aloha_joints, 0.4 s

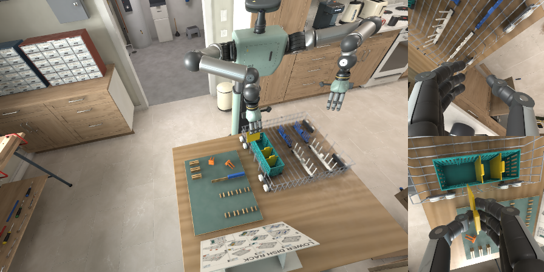R joints 113 33 -108 110 -69 8 160, 540 -115 249, 17 11 -98, 98 10 18, 0, tips 0 -10 144, 23 5 146, 0 6 147, -23 7 147. L joints 134 69 -120 128 -82 5 107, 471 343 300, 28 1 -96, -73 64 -21, 35, tips 0 27 145, 23 -26 146, 0 -26 146, -23 -26 147. Torso joints 835. Base. Camera 1220 -365 1014, -66 -3 -75, 6 99 -10
[2.347, 1.200, -2.089, 2.237, -1.424, 0.091, 1.869, 0.28, 0.000, 0.027, 0.145, 0.023, -0.026, 0.146, 0.000, -0.026, 0.146, -0.023, -0.026, 0.147, 1.966, 0.583, -1.892, 1.912, -1.212, 0.137, 2.796, 0.00, 0.000, -0.010, 0.144, 0.023, 0.005, 0.146, 0.000, 0.006, 0.147, -0.023, 0.007, 0.147, 0.835, 0.000, 0.000, 0.000]

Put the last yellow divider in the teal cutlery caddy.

[2.345, 1.197, -2.089, 2.237, -1.423, 0.091, 1.872, 0.28, 0.000, 0.028, 0.145, 0.023, -0.026, 0.146, 0.000, -0.026, 0.146, -0.023, -0.026, 0.147, 1.887, 0.449, -1.836, 1.944, -1.197, 0.040, 2.962, 0.00, 0.000, -0.001, 0.140, 0.023, 0.000, 0.144, 0.000, 0.001, 0.145, -0.023, 0.002, 0.144, 0.835, 0.000, 0.000, 0.000]
